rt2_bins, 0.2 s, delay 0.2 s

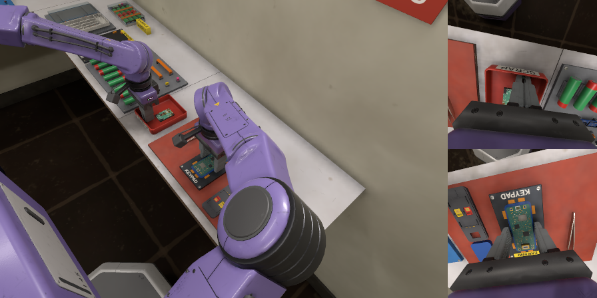R 505 22 813, -1 0 -100, 9 100 0, 50. L 479 287 798, 0 0 -100, 9 100 0, 5. Base. Camera 215 -264 1406, 46 39 -80, 71 -70 6

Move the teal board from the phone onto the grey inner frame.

0 128 128 128 128 128 127 154 128 128 128 128 128 128 239 128 128 128
